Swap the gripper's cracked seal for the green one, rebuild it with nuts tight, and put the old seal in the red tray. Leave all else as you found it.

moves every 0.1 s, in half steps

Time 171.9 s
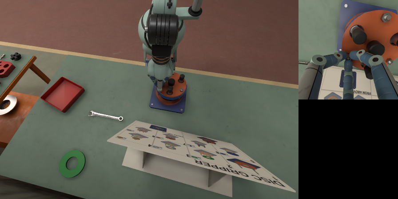C561 R509622330500600499589499454009t500488646i511506646m489507646e517516405

R500500500500396500500m507495496
R500500500500396500500
R500500500499396502500
R500500500499396502500
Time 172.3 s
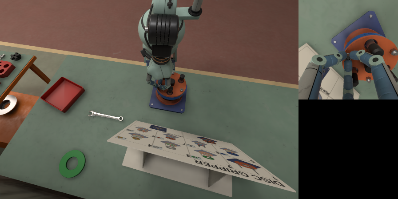C561 R509622330500600499595501531009t500488646i511506646m489506646e517516405

R502498501500396500500
R500498500500396500500
R500498500500396500500
R500500500500402500500
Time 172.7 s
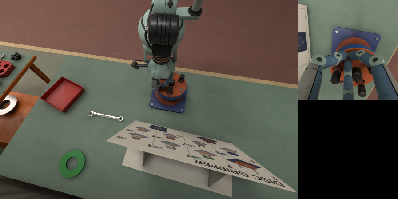C561 R509622330500600499546501589009t500488646i511506646m489506646e517516405

R500500500500440500500
R500500500500478500500
hold
hold
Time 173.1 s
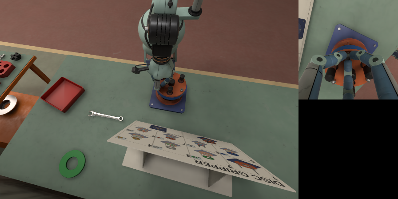C561 R509622330500600499529501596009t500488646i511506646m489506646e517516405

R500496500
R500492500
R500490500
R500490500
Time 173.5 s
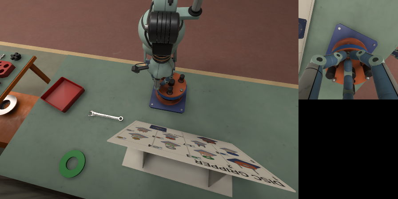C561 R509620330500600499530501595009t500488646i511506646m489506646e517516406

R500492500
R500492500
hold
R500498500
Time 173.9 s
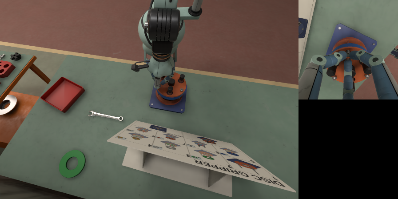C561 R509619330500600499530501595009t500488646i511506646m489506646e517515406

hold
hold
R494476500500502500500
R481456500500506500500
R453460502500524500500
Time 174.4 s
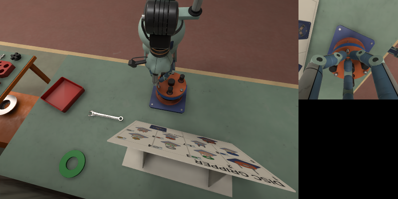C561 R506613330500600499534501594009t500488646i511506646m489506646e516514408

R423476503500544500500
R401490502500558500500
R390498502500564500500
R384500503500566500500
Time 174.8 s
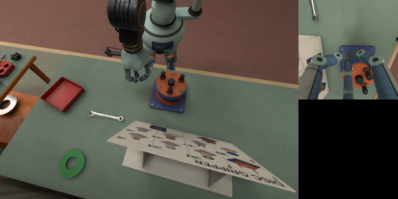C561 R484611330500600499571501570009t500488646i511506646m489506646e510515408

R383500504500568500500
R386500503502568501500
R384502503502568501500
R382504502500568500500
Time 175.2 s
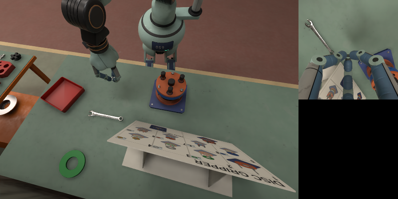C561 R459611331501600499596499526009t500488646i511506646m489506646e499519404

R384508503499568502500
R394528504501568503500
R406552504501568503500
R434582502499566502500
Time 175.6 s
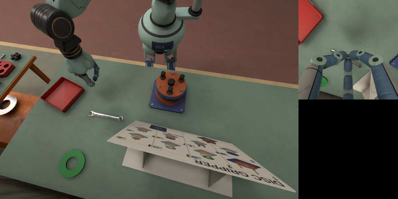C561 R437619332500600499597499475009t500488646i511506646m489506646e487528400

R466600500499564502500t500507497m507497497
R489604501499558502500
R500594500500546500500
R502578501500526500500
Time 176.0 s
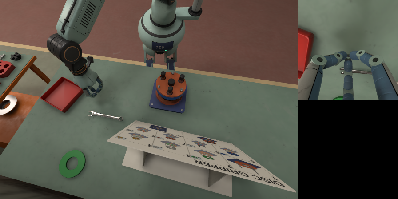C561 R434641332501600500580499440009t500488646i510506646m489507647e481537394

R500562500t500505497i494496496m506496497
R500548500i494496497
R502534501t500503498i496497498m504497498
R502516501t500501500i498499500m501499500
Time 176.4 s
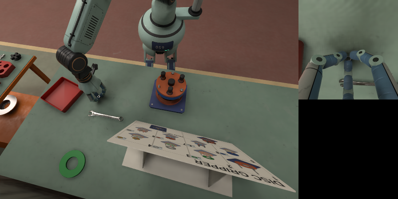C561 R434650332500600499580499439009t500488646i511506646m489506646e480542392

R500504500t500499500i501500500m499501500
Rt500497500i502502500m497502500
Rt500496500i504503500m495503500
hold
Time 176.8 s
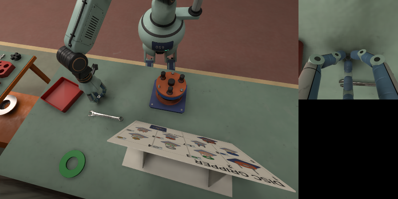C561 R434650332500600499580499439015t500485646i513507646m486508646e480542392

Rt500497500i503502500
Ri503501500
Rt500498500i502501500m498502500
Rt500499500i501500500
hold
Rm499501501
hold
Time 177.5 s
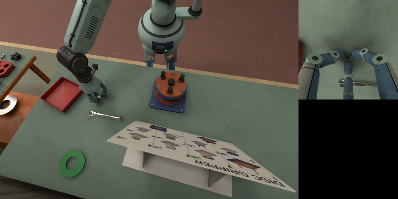C561 R434650332500600499580499440021t500482646i516509646m483510646e480542392

R500498500500502500500t500501500i498499499m501499500
R500482500500506500500t500506498i492496496m507495496
R500462500500514500500t500511495i486492492m514492492
R500442500500536500500t500511495i486492493m514492492
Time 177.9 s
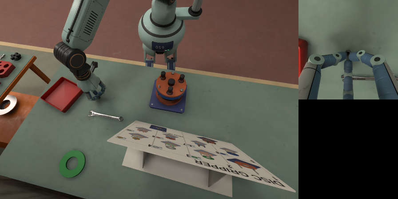C561 R434644332500600499574499433002t500490643i507504641m492505642e480540393

R500428500500560500500t500495503i506504504m495503504
R498410499500578500500
R500398500500590500500
R501392498501596498500t500497501
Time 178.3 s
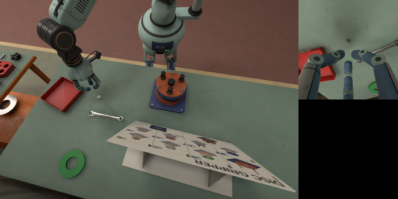C561 R434624333499600498522498403018t500483647i514508646m485508647e484532398

R509398499503598499500
R544426495503600499500
R582462493500598500500
R603484493500598500500
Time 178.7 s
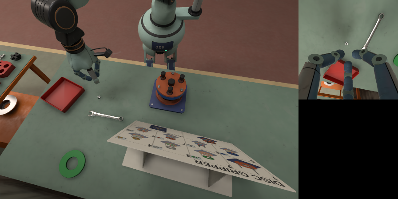C561 R446611331499600498451498413019t500483647i515509647m485509647e491525402

R609496493501600498500
R609500493501600498500
R609500493501600498500
R609500493501598498500
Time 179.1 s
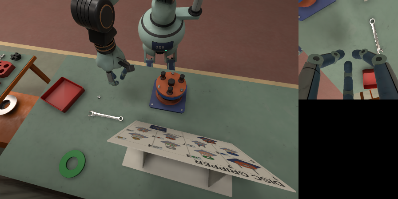C561 R470611330500600499405499470019t500483647i515509647m485509647e502518405

R609500493501600498500
R607500492501598498500
R610500491500600500500
R609500493500600500500
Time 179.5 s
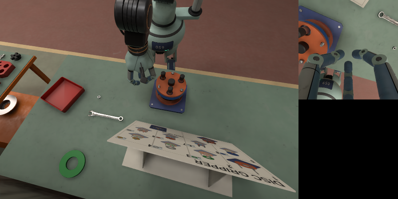C561 R494611328499600499409500542019t500483647i515509647m485509647e511515407

R609498493501598498500
R609500493501600498500
R608502491500596500500
R604502491500572500500
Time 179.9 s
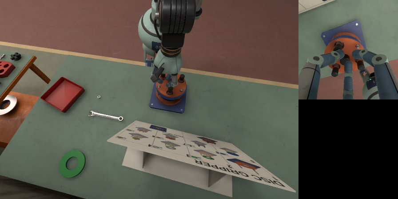C561 R515611326499600499452500588019t500483647i515509647m485509647e519515407

R594502495501540498500
R575510497499518497500
R554516496
R528512497
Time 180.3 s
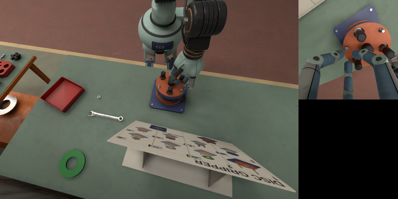C561 R533613325500600499469501595019t500483647i515509647m485509647e524516405

R509504499500500500500
hold
hold
R500524500
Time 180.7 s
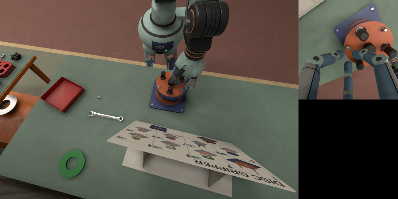C561 R533613325500600499470501595019t500483647i515509647m485509647e525516405

R500548500
R500550500
R500534500
R500518500
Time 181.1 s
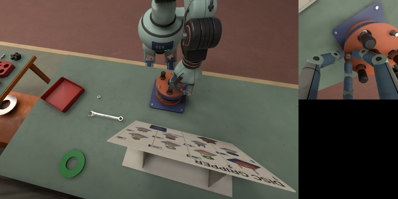C561 R533623325500600499469501595019t500483647i515509647m485509647e525519402

hold
hold
R500500500t500505500i496497500m505497500
hold
Rt500506500i495497500m505497500
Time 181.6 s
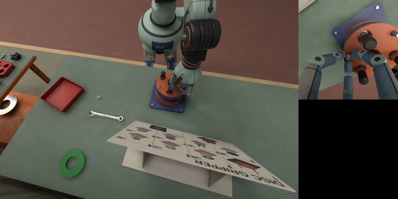C561 R533623325500600499469501595015t500485647i513508647m486508647e525519401

Rt500506500i495497500m505497500
Rt500500499i495497500m501499500
Rt500504498i496498497m505497497
R500502500500494500500t500506496i493496495m508495495
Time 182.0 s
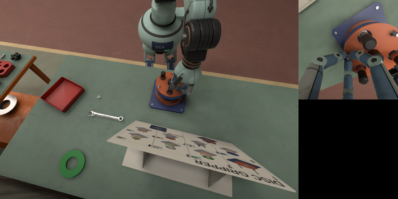C561 R533623325500600499469501595009t500487647i510506648m489506648e525519401

R500502500500456500500t500506498i495497496m507496496
R500502500500416500500m506497497
R500504500500398500500
R500504500502396501500t500504498i496496498
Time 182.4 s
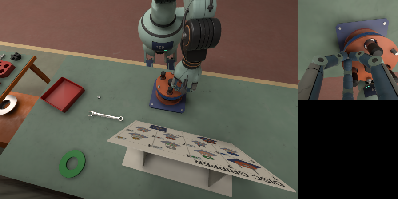C561 R533623325500600498427501568004t500490646i508506645m492504646e525519402

R500504500502396501500m505499498
R500504500500394500500t500505498i497496498
R499504502500394500500
R499506502500396500500
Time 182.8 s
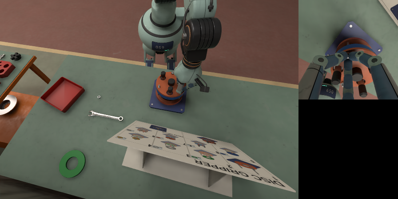C561 R533622325500600498400500497003t500490646i508505646m492504646e525519402

R500506500502394501500
R500506500502396501500
R500506500503394499500
R500506500501394498500
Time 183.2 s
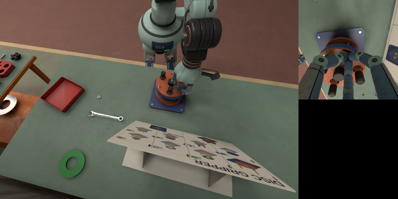C561 R533622324500600499431499428003t500490646i508505645m492505646e525519401

R500506500500394500500
R500506500500394500500
R500506500502394501500
R500506500502396501500
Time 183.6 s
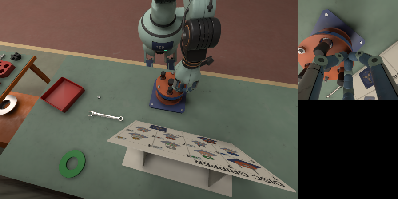C561 R533622324500600499503499400003t500490646i508505645m492505646e525519401

R500506500502394501500
R499506502500394500500
R499506502500394500500
R500506500502394501500i495497498m505497498
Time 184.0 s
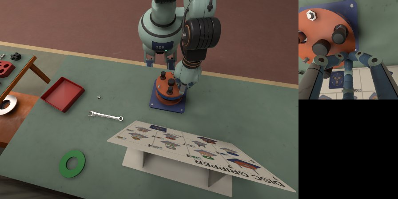C561 R533622325500600498572499431003t500491646i508505645m492505646e525519402

R500506500502394501500
R500506500500394500500
R500506500500394500500
R500506500502394501500
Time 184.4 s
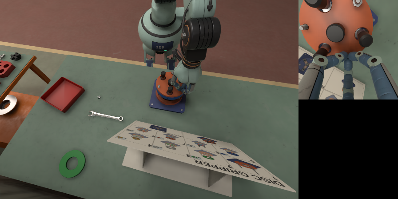C561 R533622325500600498600499492002t500490646i507505646m492505646e525519402

R500508500501394503500
R500508500499394502500
R500508500500394500500
R500508500502394501500
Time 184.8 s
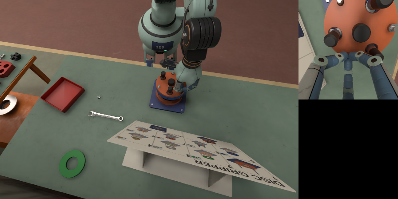C561 R533622324500600499569501572002t500490646i507505646m492504646e525519402

R500508500502394501500
R500508500500402500500t500504498m505497497
R499508502500438500500t500501498i499499498m502499498
R499508502500476500500t500496500i504502500m497502500
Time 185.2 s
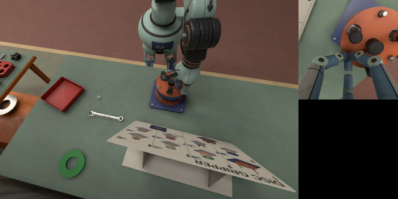C561 R533622325500600499512501599003t500490646i507504645m492504646e525519401

Rt500493500i507504501m493504501
R500506500t500493501i508505502m493505502
Rt500494501i507504502m492505502
Rt500498501i503501501m496503501
